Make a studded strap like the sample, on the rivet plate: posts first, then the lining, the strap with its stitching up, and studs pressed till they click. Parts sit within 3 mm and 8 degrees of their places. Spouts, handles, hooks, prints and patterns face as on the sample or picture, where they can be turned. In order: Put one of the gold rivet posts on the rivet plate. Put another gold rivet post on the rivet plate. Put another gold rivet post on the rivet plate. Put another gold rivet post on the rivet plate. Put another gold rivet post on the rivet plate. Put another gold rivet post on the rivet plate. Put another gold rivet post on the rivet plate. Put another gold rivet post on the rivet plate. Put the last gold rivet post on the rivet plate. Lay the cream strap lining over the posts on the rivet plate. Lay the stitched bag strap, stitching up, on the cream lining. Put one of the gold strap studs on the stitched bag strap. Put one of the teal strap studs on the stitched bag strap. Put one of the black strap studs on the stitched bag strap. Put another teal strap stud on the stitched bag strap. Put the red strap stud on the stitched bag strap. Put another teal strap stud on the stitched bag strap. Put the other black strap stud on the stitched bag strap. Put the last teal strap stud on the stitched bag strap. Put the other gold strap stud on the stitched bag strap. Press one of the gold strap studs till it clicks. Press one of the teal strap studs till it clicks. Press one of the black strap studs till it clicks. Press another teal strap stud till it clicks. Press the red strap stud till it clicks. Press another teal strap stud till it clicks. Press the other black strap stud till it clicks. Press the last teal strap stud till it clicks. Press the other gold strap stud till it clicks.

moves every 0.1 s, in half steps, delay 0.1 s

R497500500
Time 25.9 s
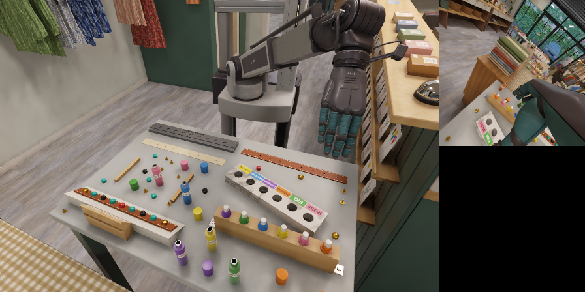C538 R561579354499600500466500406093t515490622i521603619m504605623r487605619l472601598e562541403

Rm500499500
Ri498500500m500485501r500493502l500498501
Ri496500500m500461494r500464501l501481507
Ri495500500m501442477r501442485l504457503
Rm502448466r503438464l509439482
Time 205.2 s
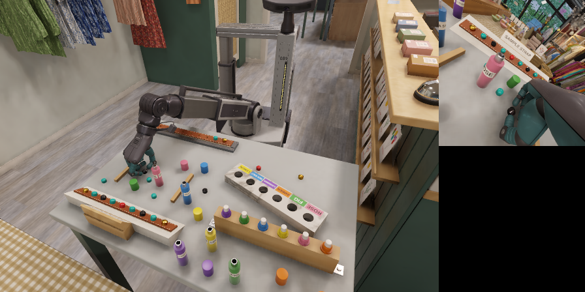C538 R430645400500600500443500418007t518529604i518567605m506536587r491531578l482532570e456607443

R499504499
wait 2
Rt500502500i500499500
Rt500505500i501496500
hold
Ri501496500
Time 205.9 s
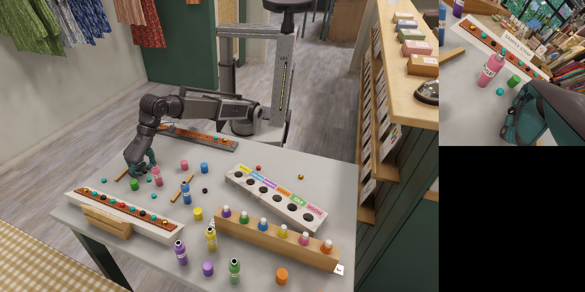C538 R430645400500600500443500418005t518531604i518566604m506536587r491531578l482532570e456607443

Ri500496500
Rt500498500i499500500
Rt500499499i500498499m500499498r500499498l501500499
Rt500500499m500498496r500499496l501499497
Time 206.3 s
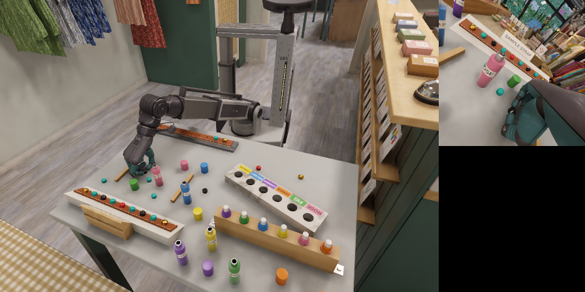C538 R430645400500600500443500418001t518533604i518562604m506536587r491531578l482532570e456607443

Rt500502499i500497499m500498496l501499496
Rm500498496r500499496l501499496
Rt500502500m500499496r500499496l501500497
Rm500499496r500499496l501500497
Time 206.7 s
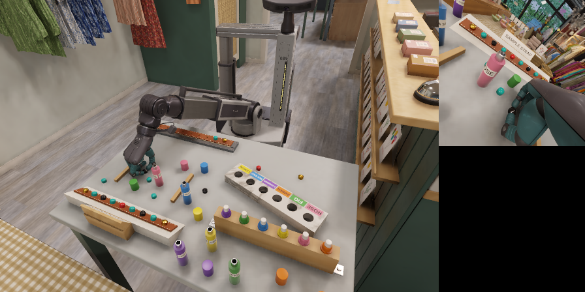C538 R430645400500600500443500418000t518533603i519561603m506534583r491530575l483531566e456607443

Rt500502499r500499496
R500498500i500497499m500500497
R501486501
R507474507
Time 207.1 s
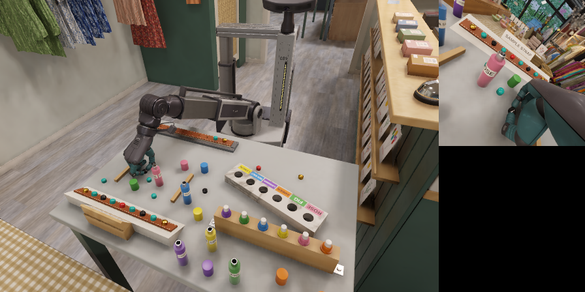C538 R430645400500600500443500418000t518534604i518561604m506533579r492529571l483531563e456607443

R525472520499498499500r500500498
R543480536499496499500
R558484550501494499500
R566488555501492499500
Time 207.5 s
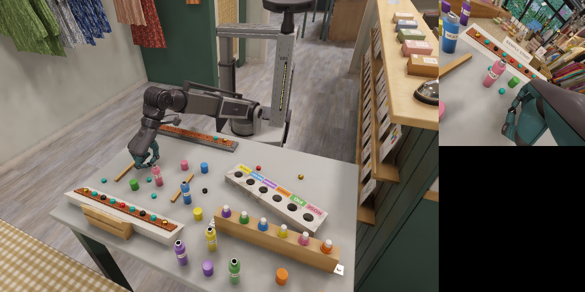C538 R436640405500600499444500417000t518534604i518561604m506534577r492529570l483531562e461603448

R572488560500492500500
R575488563500492500500
R575488563501492499500
R574490562501492499500
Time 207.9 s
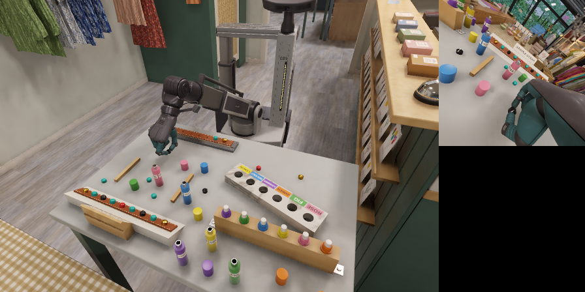C538 R452637418500600499449499414000t518534604i518561604m506534577r492529570l483531562e474602461

R575490563503492500500
R572490560503492500500
R566490555501492499500
R560494550501494499500
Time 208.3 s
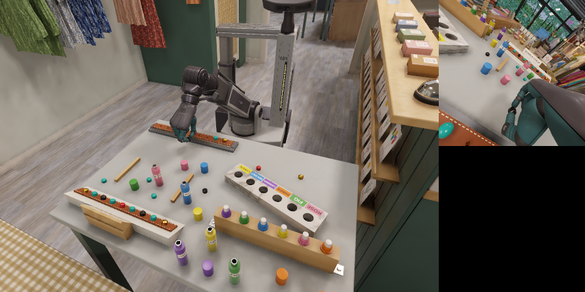C538 R468634431499600499454499411000t518534604i518561604m506534577r492529570l483531562e487601474

R546500539503496497500
R534506528503496497500
R516512515
R504514504
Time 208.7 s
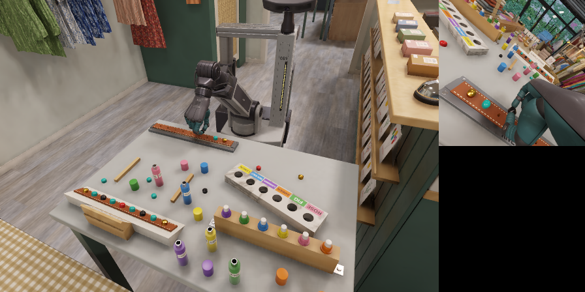C538 R479634440500600500457500410000t518534604i518561604m506534577r492529570l483531562e496602483

R499510499
hold
hold
hold
hold
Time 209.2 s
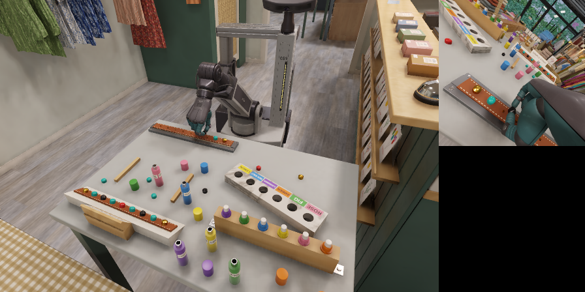C538 R480636441501600500457501410000t518534604i518561604m506534577r492529570l483531562e496604483

hold
hold
R497502497
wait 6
R504502498
R510506498499500501500
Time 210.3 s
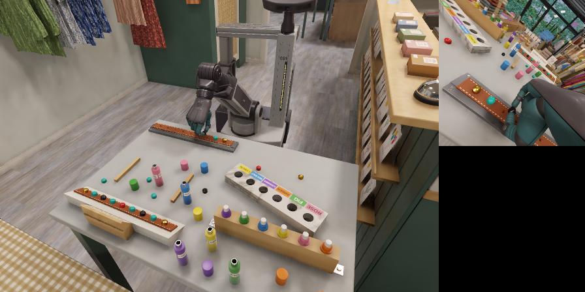C538 R480636441501600500457501410000t518534604i518561604m506534577r492529570l483531562e496604483

R511508497
R510508495
R504506496
R500506497
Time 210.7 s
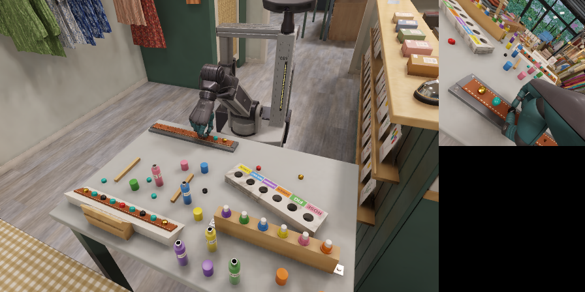C538 R482638440500600500457500410000t518534604i518561604m506534577r492529570l483531562e498606483

R499506499
R499506499
R499506499
R499506499
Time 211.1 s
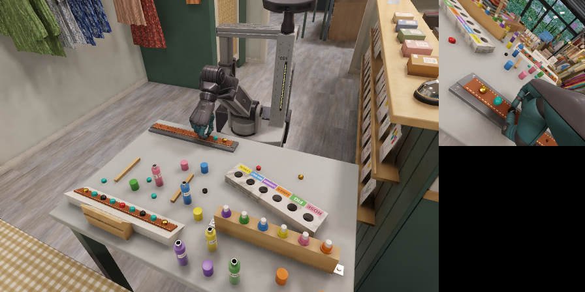C538 R482639440500600500457500410000t518534604i518561604m506534577r492529570l483531562e499607483

hold
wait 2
Rt500501500i500498499r500500499
Rt500500499i500501500r500500501
Rt500499500r499500500
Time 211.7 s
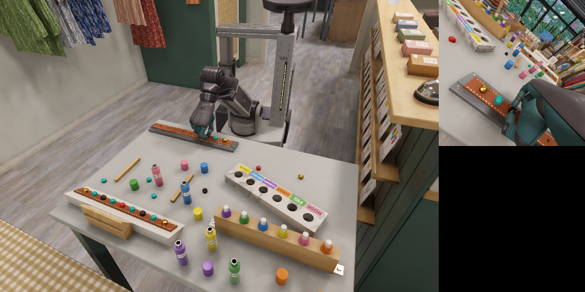C538 R482640440500600500457500410000t518534604i518561604m506534577r492529570l483531562e499607483

Rr500500499
Rt500498500i500501500r500500499
Rt500498500
Rt500496500i499504501
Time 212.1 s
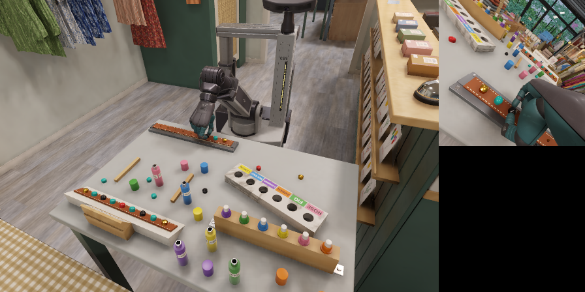C538 R482640440500600500457500410000t518533604i518563604m506534577r492529571l483531562e499607483

Rm500501503r500500501l500500502
Rr500501503l500500504
Rm500502504r499502504l500500505
R499490499m500501503r500501503l500500504
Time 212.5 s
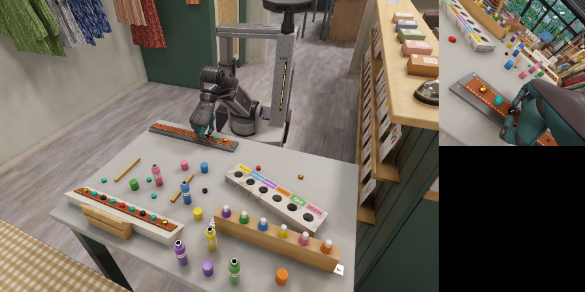C538 R482640440500600500457500410006t518529604i518566605m506534579r492529572l483531564e499607483

R499472499m500501503r500501503l500500504
R484462491501502499500m500501503r500500502l500501502
R459466476501504499500m500501503l500501502
R435476462500508500500r500500501l500501502
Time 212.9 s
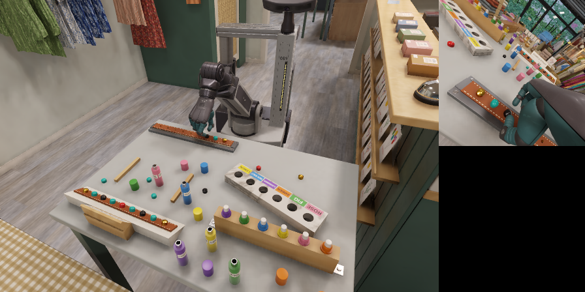C538 R481635440500600500457500410007t518529604i518567605m506535583r492531577l482531568e497603482

R418490450500512500500m500501502l500501502
R407500445500514500500m500500502
R404504442499514501500
R404504442499514501500
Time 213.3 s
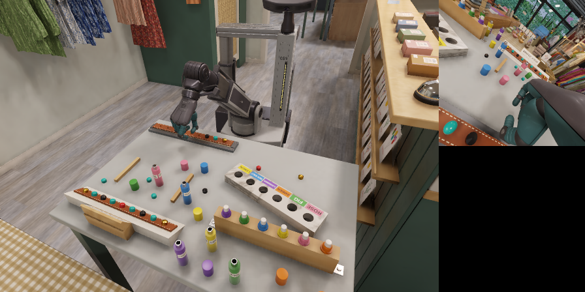C538 R464631430501600500450501414007t518529604i518567605m507536585r492531578l482532570e484598472

R402504444499516501500
R401504442499516501500
R404504442499516501500
R401506442500516503500
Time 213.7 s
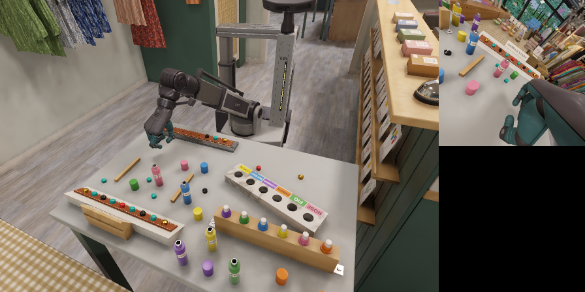C538 R443632418501600500441501419007t518529604i518567605m507536586r492531578l482532570e468597459

R404506442500514503500
R404504442499514501500
R404504442499516501500
R408504446499516501500
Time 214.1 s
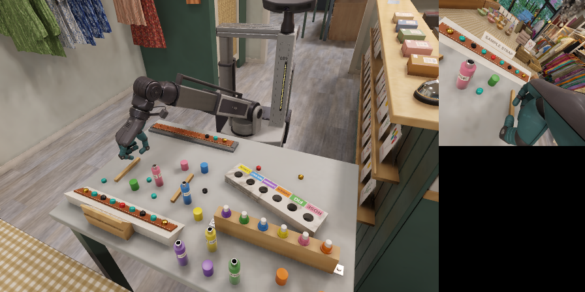C538 R422633406501600500432501427007t518529604i518567605m507536586r492531578l482532570e451596445

R414506449499514501500
R426506457499512501500
R439512463499510501500
R461516475
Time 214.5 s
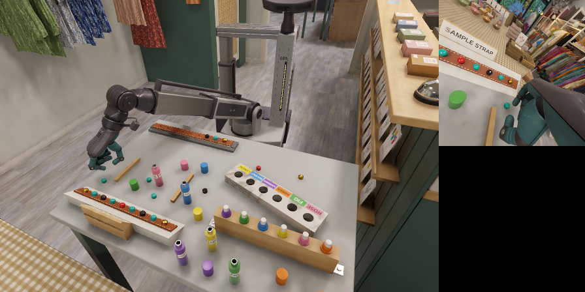C538 R403634395501600500425501434007t518529604i518567605m507536586r492531578l482532570e436596433

R483518489
R494516497
R500508500500502500500
hold
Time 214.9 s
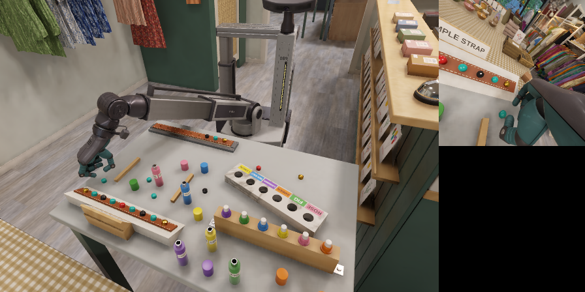C538 R398637392500600500424500436007t518529604i518567605m507536586r492531578l482532570e431599430

hold
hold
hold
hold
R500500500
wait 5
R501512496
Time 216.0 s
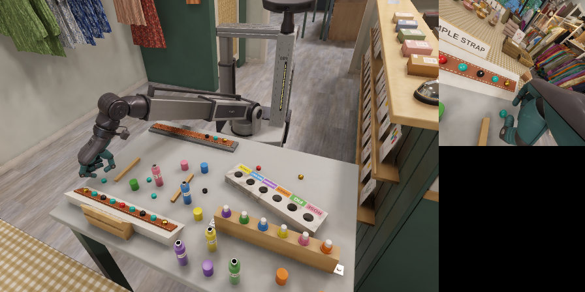C538 R398637392500600500423500436007t518529604i518567605m507536586r492531578l482532570e432599430

R503524494
R503530494
R501528496
R501522499501500501500
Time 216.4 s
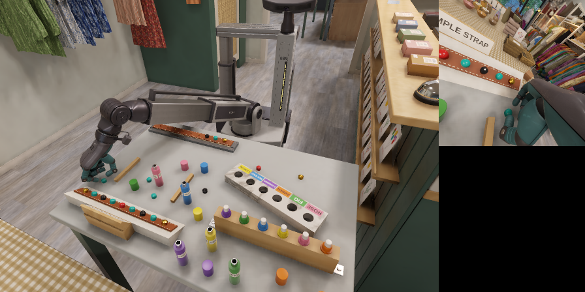C538 R399642391500600500423500436007t518529604i518567605m507536586r492531578l482532570e432603429

R500516500
hold
R500504500
hold
hold
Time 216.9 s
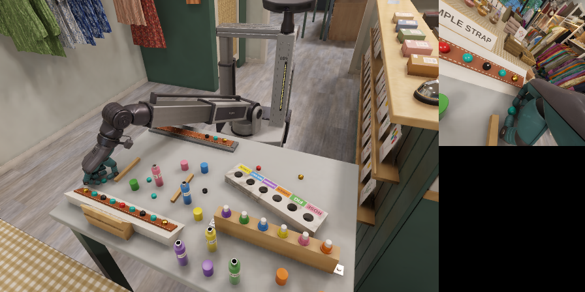C538 R399645391500600500423500436007t518529604i518567605m507536586r492531578l482532570e433606429

Rt499503500i500497500
Rt500505500i501496500
Ri501496500
Rt500503500i500496500
Ri500496500
Rt500498500i499500500
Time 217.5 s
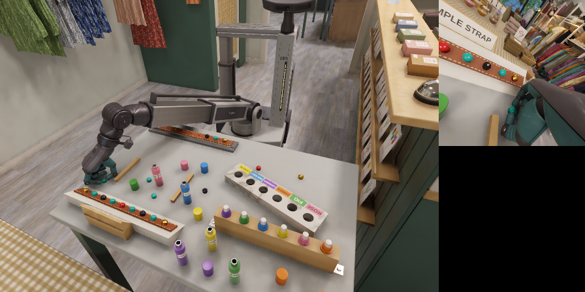C538 R399645391500600500423500436001t518533604i519563604m507536586r492531578l482532570e433606429

Rt500500499i500498499m500500499r500500498l501500499
Rm500498496r500499496l501499497
Rt500502499i500497499l501499496
Rm500498496r500499496l501499496
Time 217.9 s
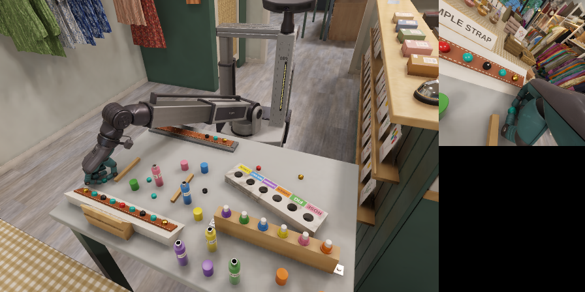C538 R399645391500600500423500436001t517533603i518561604m507536585r492531577l482532569e433606429

Rm500499496r500499496l501500497
Rt500502499i500497499m500499496r500499496l501500497
Rt500501500r500499496
R499492499m500500498r500500497
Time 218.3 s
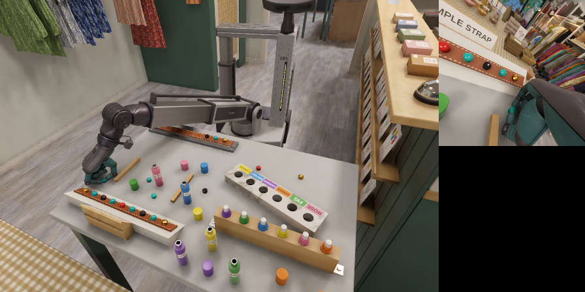C538 R399645391500600500423500436000t518534603i519561604m507533579r492529572l483531564e433606429

R499474499
R510462507500498500500l500500501
R531460523500496500500
R551470539500492500500
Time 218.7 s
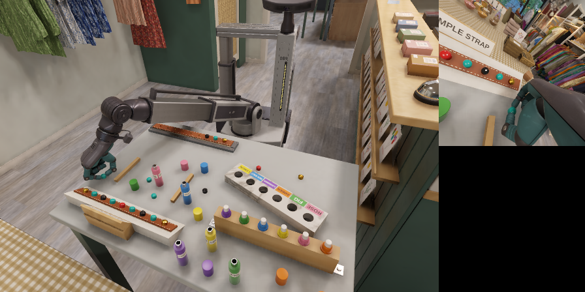C538 R400639392500600500424500436000t518534604i519561604m507534578r492529571l483531563e433602430

R569480552500488500500
R579492559500486500500
R584494563500486500500
R584496563501486499500
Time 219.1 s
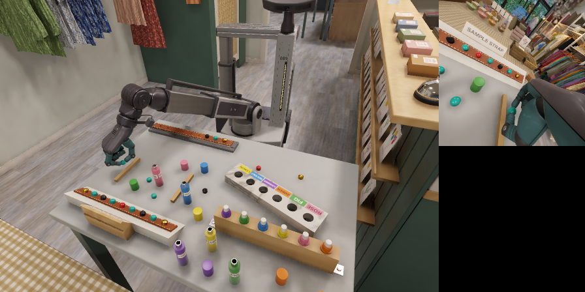C538 R416635404499600500430499429000t518534604i519561604m507534578r492530571l483531563e445598441

R584496563501484499500
R584496563501484499500
R584496563501484499500t500502498
R584496563500484497500r500500498l501500500
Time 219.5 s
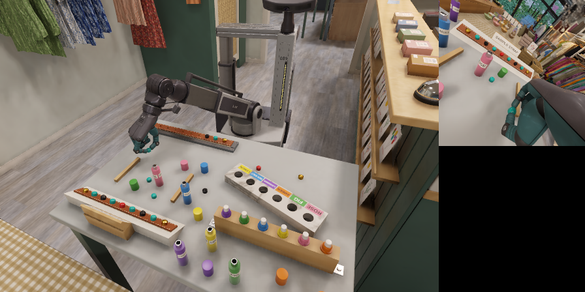C538 R435634418499600499438499422000t518534604i519561604m507534578r492530571l483531563e460599457

R585496564501484499500m500500499
R584496563501484499500t500501499
R582496561503486497500
R578496560503486497500
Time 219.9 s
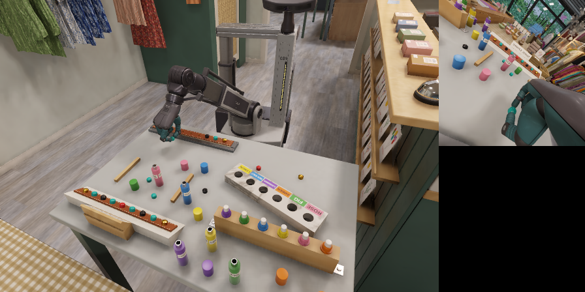C538 R453633431499600499448499415000t518534604i519561604m507534577r492530570l483531563e475600472

R573498556501486499500
R562502545501488499500
R550506537501492499500
R531512523501494499500
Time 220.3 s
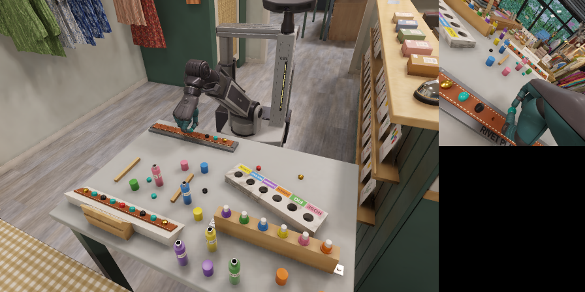C538 R469633443499600499456499410000t518534604i519561604m507534577r492530570l483531563e487601484

R513516509
R503514500
hold
hold
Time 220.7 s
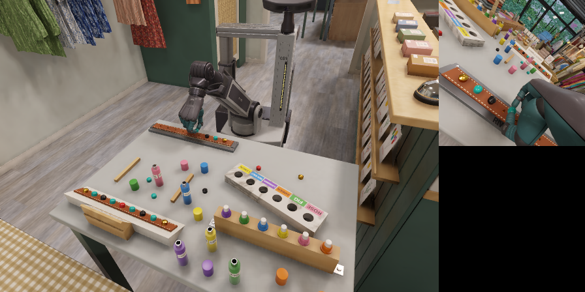C538 R472636445499600500457500410000t518534604i519561604m507534577r492530570l483531563e490604487

hold
hold
hold
R497502497
Rm500500501r499500500l500500501
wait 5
R503502497
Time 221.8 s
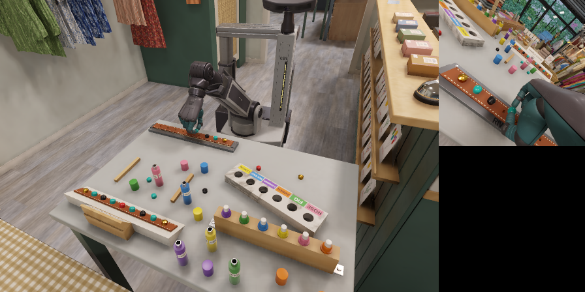C538 R472636445500600500457500410000t518534604i519561604m507534578r492529571l482531563e490604487

R508506497
R510508495
R507506495
R503506497
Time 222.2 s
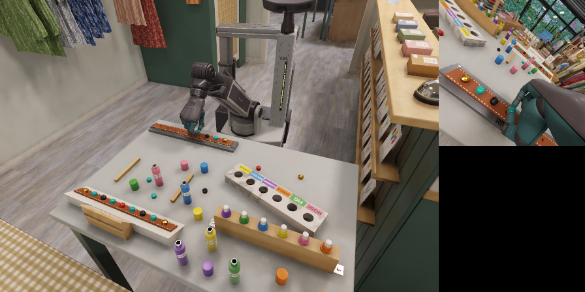C538 R473637444500600500457500410000t518534604i519561604m507534578r492529571l482531563e491605486

R500506497
R499506499
R499506499
R499508499
